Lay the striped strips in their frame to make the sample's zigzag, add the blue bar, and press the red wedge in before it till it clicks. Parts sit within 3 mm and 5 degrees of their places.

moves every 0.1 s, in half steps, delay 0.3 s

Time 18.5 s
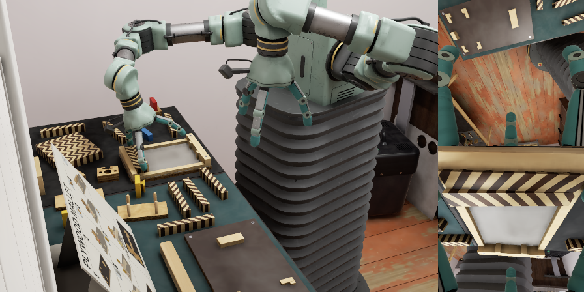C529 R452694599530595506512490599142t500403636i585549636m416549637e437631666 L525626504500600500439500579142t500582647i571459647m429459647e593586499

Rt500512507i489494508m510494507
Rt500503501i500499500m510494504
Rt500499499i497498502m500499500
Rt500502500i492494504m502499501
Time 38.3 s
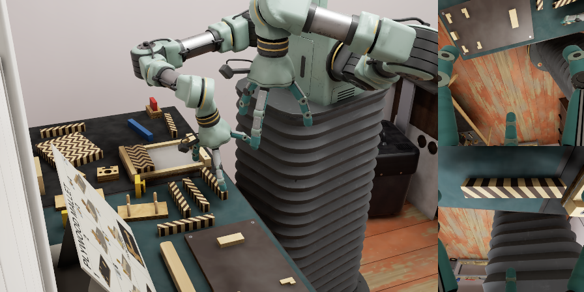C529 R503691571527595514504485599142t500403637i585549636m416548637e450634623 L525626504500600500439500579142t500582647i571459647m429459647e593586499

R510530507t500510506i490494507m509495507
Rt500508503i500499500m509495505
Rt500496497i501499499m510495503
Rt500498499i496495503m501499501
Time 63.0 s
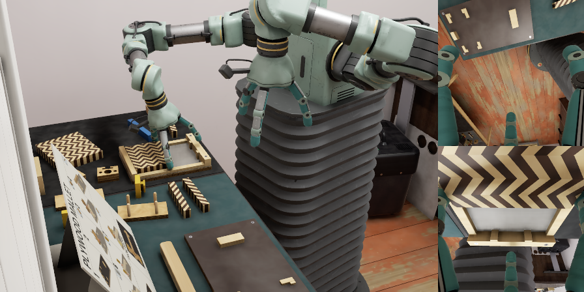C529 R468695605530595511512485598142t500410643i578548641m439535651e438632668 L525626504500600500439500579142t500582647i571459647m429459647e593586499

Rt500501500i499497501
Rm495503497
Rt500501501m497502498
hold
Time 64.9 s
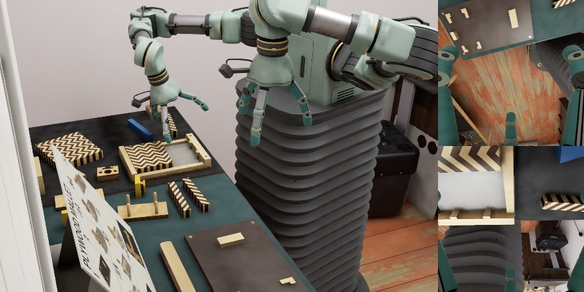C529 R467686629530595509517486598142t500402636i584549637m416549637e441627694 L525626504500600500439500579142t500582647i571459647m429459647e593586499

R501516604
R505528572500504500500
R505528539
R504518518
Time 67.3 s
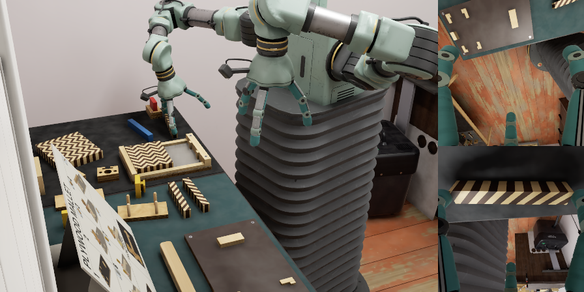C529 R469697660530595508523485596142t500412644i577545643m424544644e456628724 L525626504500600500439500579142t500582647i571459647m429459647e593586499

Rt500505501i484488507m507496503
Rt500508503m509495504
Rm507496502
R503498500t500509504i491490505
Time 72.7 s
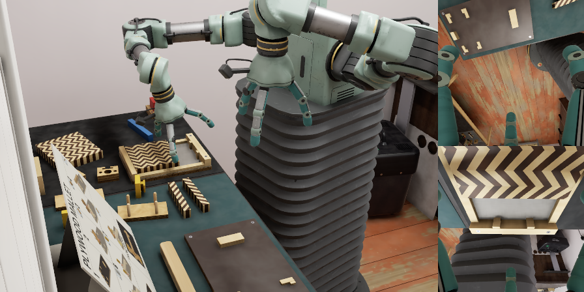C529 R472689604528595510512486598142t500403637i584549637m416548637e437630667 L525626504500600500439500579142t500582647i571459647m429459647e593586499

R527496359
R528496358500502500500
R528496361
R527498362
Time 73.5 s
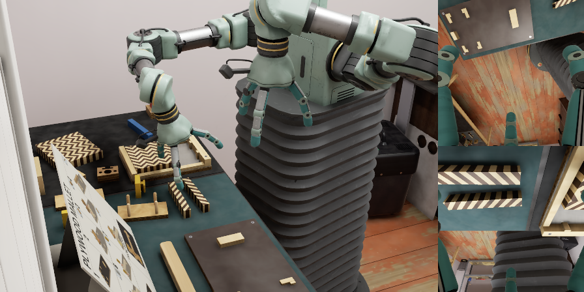C529 R479686563529595512512484598142t500402637i584549637m416549637e447627628 L525626504500600500439500579142t500582647i571459647m429459647e593586499

hold
hold
hold
hold
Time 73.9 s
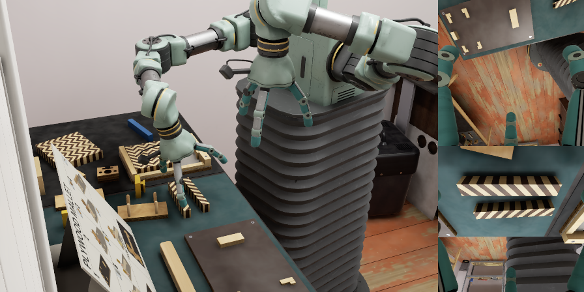C529 R481690552529595512512484598142t500402637i584549637m416549637e454628615 L525626504500600500439500579142t500582647i571459647m429459647e593586499

hold
hold
hold
R498498506
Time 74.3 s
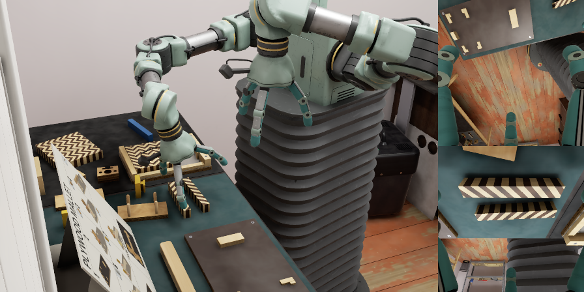C529 R481691551529595511512485598142t500402637i584549637m416549637e455629615 L525626504500600500439500579142t500582647i571459647m429459647e593586499

hold
hold
hold
hold
R506514505
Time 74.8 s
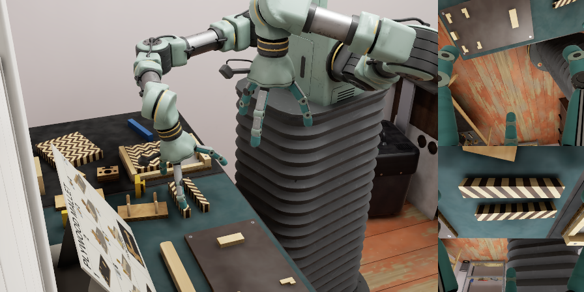C529 R481691551529595511512485598142t500402637i584549637m416549637e455629615 L525626504500600500439500579142t500582647i571459647m429459647e593586499

R511530508t500506504i497498503m503498503
R516542509t500514509i490494508m509494508
R516542509t500513508i490494508m510494508
R510528507t500511505i489494507m511494507
R506516505t500498498i499500500m512493504
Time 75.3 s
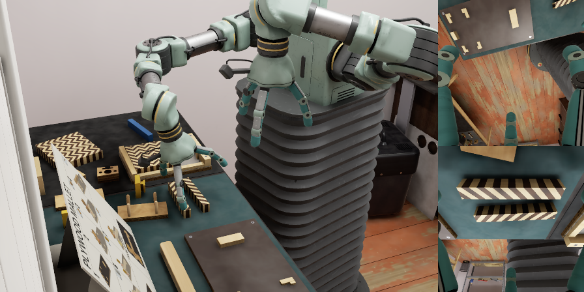C529 R482692552529595511512485598142t500404638i584548637m416548637e454630615 L525626504500600500439500579142t500582647i571459647m429459647e593586499

Rt500499499i495496503m503498501
Rt500504501i491492505m504498502
Rt500509504i487489507m507496503
Rt500510504i488490506
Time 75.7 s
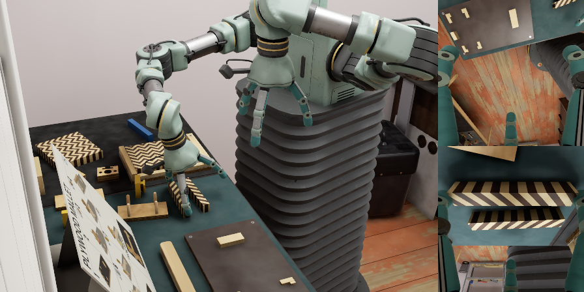C529 R483698552528595511512485598142t500413644i577546642m429541646e455634615 L525626504500600500439500579142t500582647i571459647m429459647e593586499

hold
Ri490489505
hold
hold
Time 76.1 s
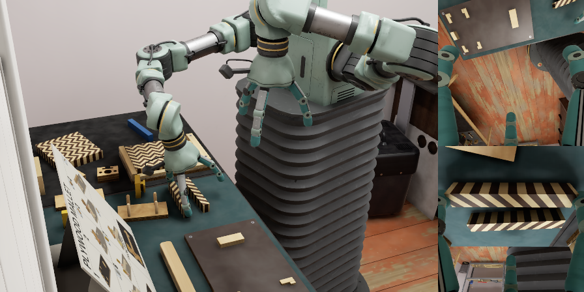C529 R483698552528595511513485598142t500413643i575546643m436537649e455634615 L525626504500600500439500579142t500582647i571459647m429459647e593586499

R502476504i492488505
R501452508
R499422522
R496406545498500499500e470452540
R492412580e455460566
R488432612498500496500t499509503i493487505e443476595
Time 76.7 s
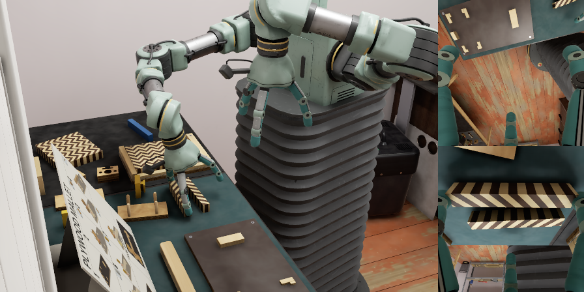C529 R483696552529595511512485598142t500413643i575546643m438536649e454633615 L525626504500600500439500579142t500582647i571459647m429459647e593586499

R485458632e440492615
R484478643498500496500e443508628
R486488647t499509503e450512631
R486494647498500496500t499509503e457512638
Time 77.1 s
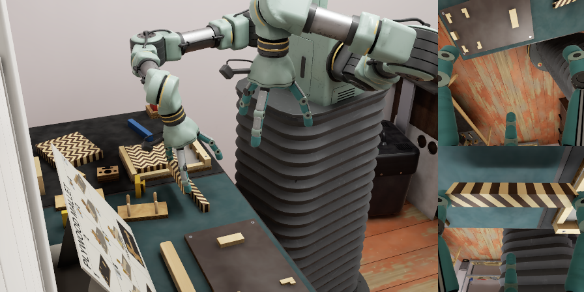C529 R483684561529595510512486598142t500413643i575546643m438536649e449626624 L525626504500600500439500579142t500582647i571459647m429459647e593586499

R486496647t499509504
R487500646498500496500t499509504
R488516637t499510504i492488505
R489534620t499510504
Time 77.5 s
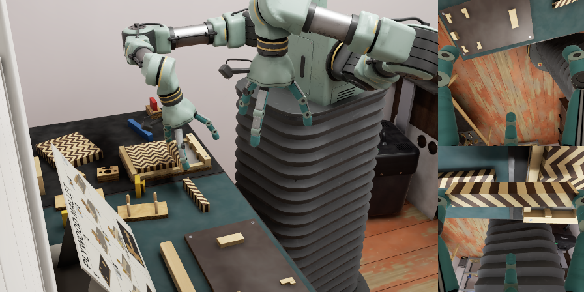C529 R480681583531595509512487598142t500413643i577545643m438536649e440627644 L525626504500600500439500579142t500582647i571459647m429459647e593586499

R493550585500498497500t498510504
R495554549t498510504
R499542522t498510503
Rt498510503
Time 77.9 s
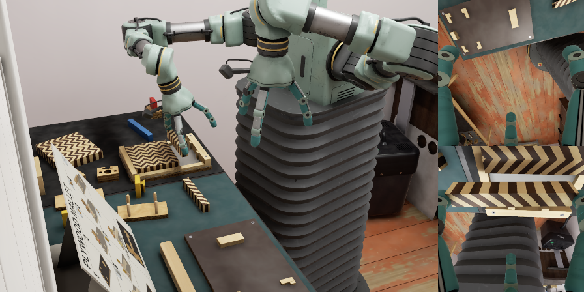C529 R479683603532594507512488599142t500413643i577545643m438536649e437629666 L525626504500600500439500579142t500582647i571459647m429459647e593586499

Rt498510503
Rt498510504i492488505
Rt498510504
Rt498510504
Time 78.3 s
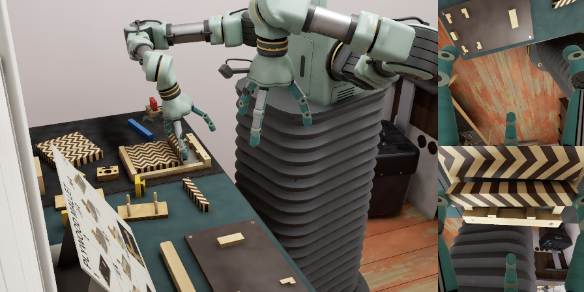C529 R478690609533594508511488599142t500413643i577545643m438536649e438633672 L525626504500600500439500579142t500582647i571459647m429459647e593586499

R502498501t498510504i492489505
R503506500499502502500t498510504
R502514497499502504500t498510504
R500514500t498510504
R496510505499502504500t498510504
R495508506500502503500t498510503
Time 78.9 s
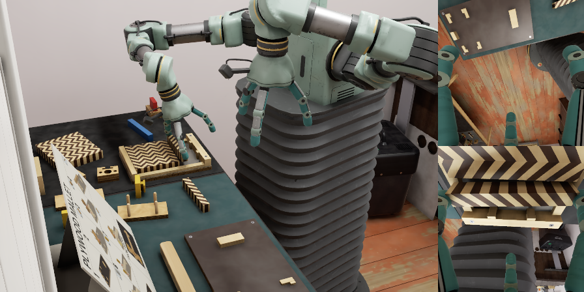C529 R478691609533594507512488599142t500413644i577545642m438536649e438633672 L525626504500600500439500579142t500582647i571459647m429459647e593585499

R496508502503500502500t499507503i493492504
R497510498508500503500t500503501i498497501
R496510495509500504500t500500501i501501499m499500500
Rt500499500i502501498m498501500
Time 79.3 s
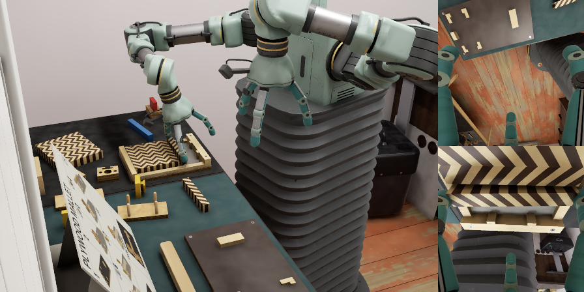C529 R478693609531595507513489599142t500413644i577545642m438536649e438634672 L525626504500600500439500579142t500582647i571459647m429459647e593585499

Rt500498499i503501498m496502500
Rt500497498i504502497m496503499
Rt500490492i510505492m485509491
Rt500493494i507503494m485509490
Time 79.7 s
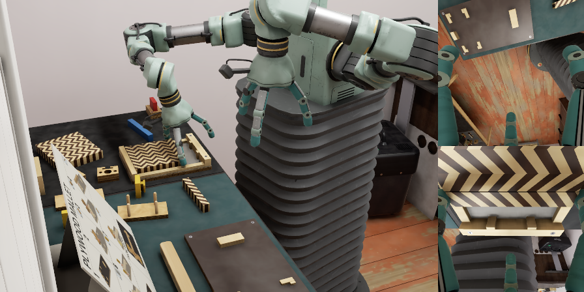C529 R477695609530595511513485598142t500411643i578546641m437536649e438634669 L525626504500600500439500579142t500582647i571459647m429459647e593586499

Rt500497497i502501498m487508491
Ri497498502m493504495
Rt500501501i496498503
Rt500501501m498501499
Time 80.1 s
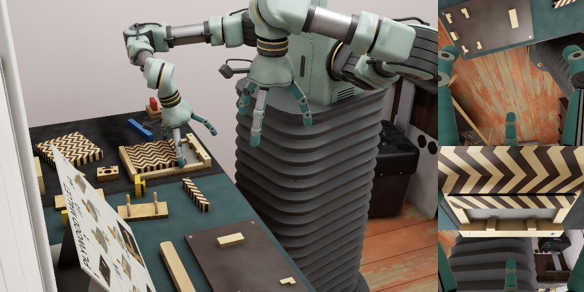C529 R477695609529595511513485598142t500403637i586550635m425543643e438634669 L525626504500600500439500579142t500582647i571459647m429459647e593585499

hold
hold
hold
hold
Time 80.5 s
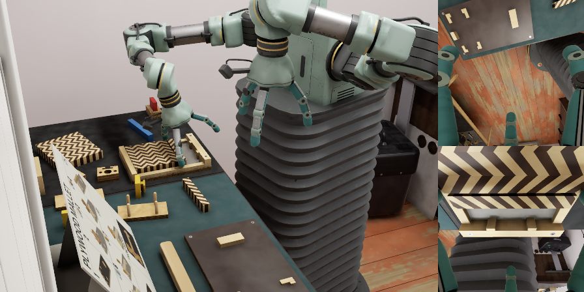C529 R477695608529595511513485598142t500404638i583548638m418548638e438634669 L525626504500600500439500579142t500582647i571459647m429459647e593585499

hold
R502498501
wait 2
R505500504
R507500508500498500500t500503503i498498503m503498503
R508500509t500511507i491495507m510494507
Rt500512507i490494507m510494507
Rt500512506i489493507m510494506
Rt500497498i500499500m509495503
Rt500499499i498497502m499500500
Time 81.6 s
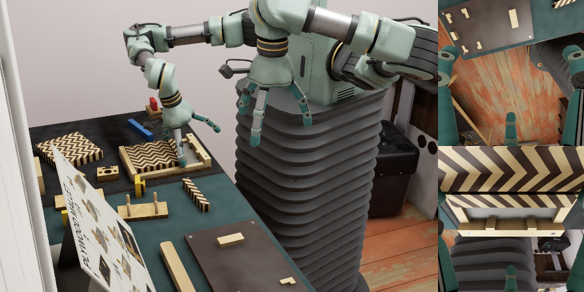C529 R477695609529595511512485598142t500408641i580546640m421546641e438634669 L525626504500600500439500579142t500582647i571459647m429459647e593586499

Rt500503501i493494504m502499501
Rt500509504i488492506m506497503
Rt500510504i487492506m509495504
Rt500514506i485490507m511493504
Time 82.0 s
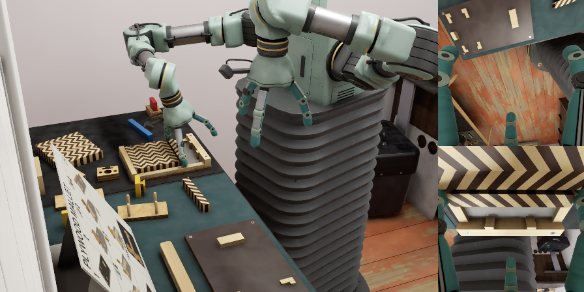C529 R478695609529595511512485598142t500410642i578545642m431540646e438634669 L525626504500600500439500579142t500582647i571459647m429459647e593586499

Ri487489506m508495503
Ri489487506
hold
hold
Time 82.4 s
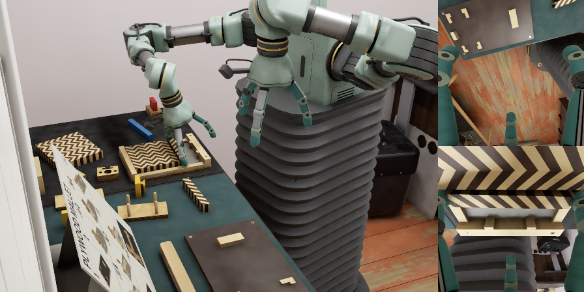C529 R478695609529595511512485598142t500412643i573546644m438536650e438634669 L525626504500600500439500579142t500582647i571459647m429459647e593586499

Rt499512504i491485505m501500500
R500498503
R498496503500496500500
R494494501498494499500
R493494500t499513505i492485505
R491494498t499510504i494489505
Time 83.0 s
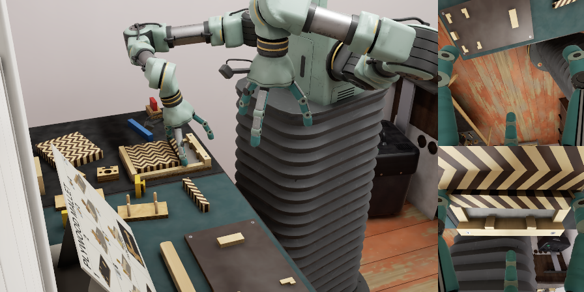C529 R478695609529595511512485598142t500412643i573546644m443533651e438634669 L525626504500600500439500579142t500582647i571459647m429459647e593586499

R494498498499498502500t500503501i497496502
R494500498t500499500i499501500m499500500
R496502499t500498499i500501499m498501500
Rt500497498i502501498m496502499
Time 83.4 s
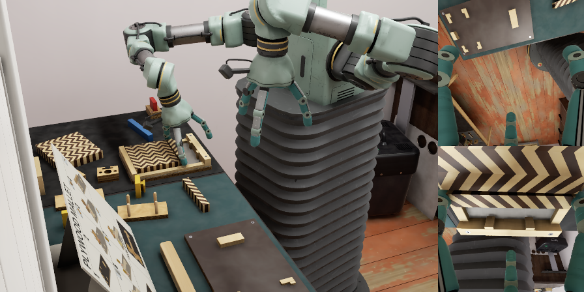C529 R477694609529595511510486598142t500412643i575546644m443533651e438634669 L525626504500600500439500579142t500582647i571459647m429459647e593586499

R499498502500500500500t500496498i504501498m496503499
Rt500491493i512504491m482510491
Rt500494495i509502493m481511489
R502498501t500498498i504500497m483510490
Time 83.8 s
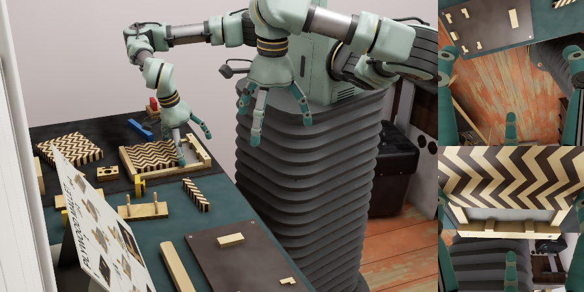C529 R476695609529595511509486599142t500409642i576548642m441534651e438634669 L525626504500600500439500579142t500582647i571459647m429459647e593585499

Ri499498501m490506494
Rt500502501
Rm497502498
Ri500499501
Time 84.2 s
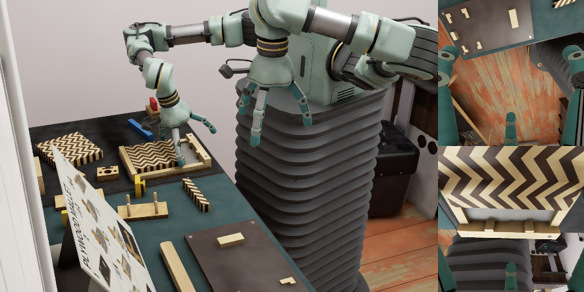C529 R476695609529595511509486599142t500403637i584550636m422545641e438634669 L525626504500600500439500579142t500582647i571459647m429459647e593585499

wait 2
R502472501t500498499i502501499m498501498
R504450495
R514442465
R525450431500498500500i500500499
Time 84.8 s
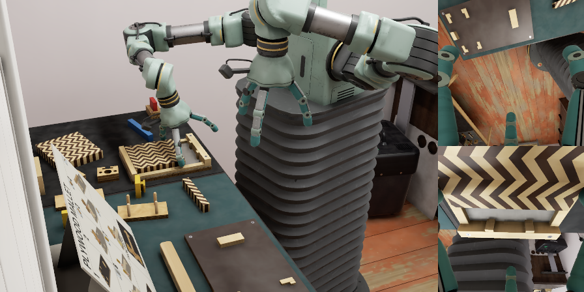C529 R476695609529595511509486599142t500404638i583548638m418548638e438634669 L525626504500600500439500579142t500582647i571459647m429459647e593585499

R535468398
R539482379500496500500
R544492370
R545496368500496500500
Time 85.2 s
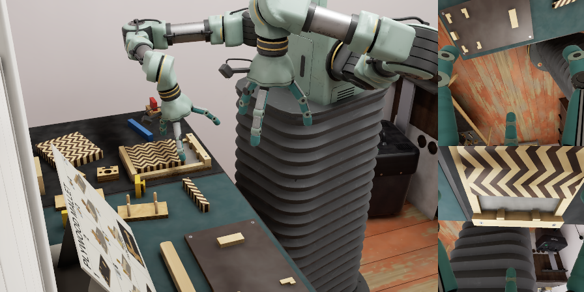C529 R477687603529595511509486599142t500403637i584549637m416549637e437630665 L525626504500600500439500579142t500582647i571459647m429459647e593585499

R545496368
R544498370499498502500
R543500374499498502500
R541504383499498502500
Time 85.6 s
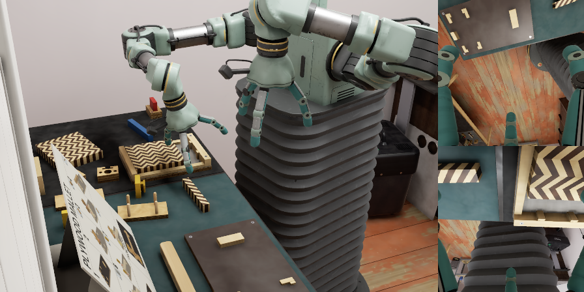C529 R483686583529595513507485599142t500402637i584549637m416549637e441629644 L525626504500600500439500579142t500582647i571459647m429459647e593585499

R534518410
R525528441499498502500
R515528471
hold
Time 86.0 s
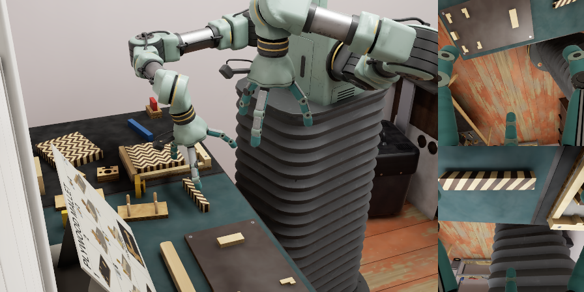C529 R489687564528595513506485599142t500402637i584549637m416549637e448628625 L525626504500600500439500579142t500582647i571459647m429459647e593585499

hold
hold
hold
hold
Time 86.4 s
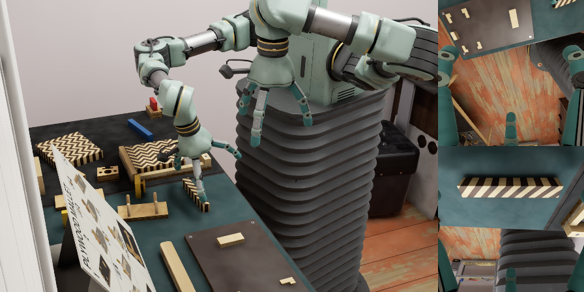C529 R491691558528595513505485599142t500402637i584549637m416549637e453630617 L525626504500600500439500579142t500582647i571459647m429459647e593585499

R505514504
R510530507t500505504i498498503m503498503
R513542510t500513508i491495507m509494507
R513542510t500513508i490494508m510494508
R510530507t500511506i489494507m510494507
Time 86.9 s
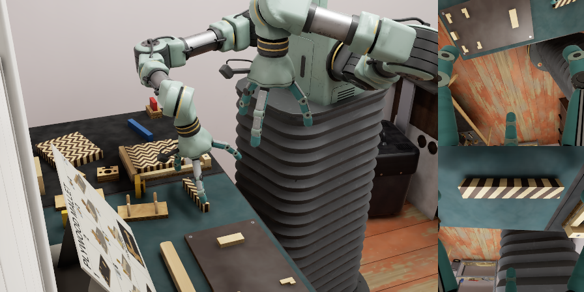C529 R492691558527595513505485599142t500402637i584549637m416549637e453631617 L525626504500600500439500579142t500582647i571459647m429459647e593585499

Rt500501500i499500500m509495504
Rt500497498i498498501
Rt500501500i493494504m502499501
R502500504t500506502i488491506m505497502
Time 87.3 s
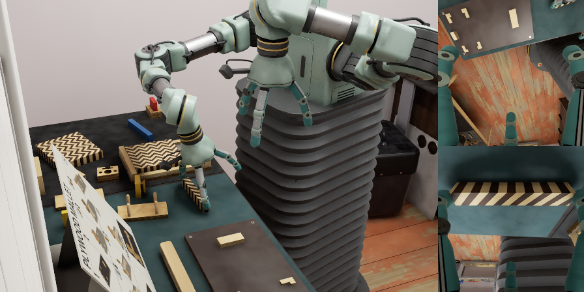C529 R493697558527595513505485599142t500413644i577546642m425543644e454635617 L525626504500600500439500579142t500582647i571459647m429459647e593585499

Rt500510504i486490507m508495504
Ri488490506m508496503
hold
Ri491489505
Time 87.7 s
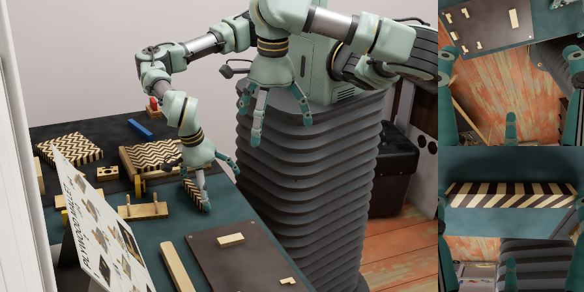C529 R493698559527595513505485599142t500412643i576546643m431540647e454636617 L525626504500600500439500579142t500582647i571459647m429459647e593585499

Ri492488505m501499500
R502494504
R502474504
R500446507
R494416528500502497500e479460524
R486402557t499509503i493488505
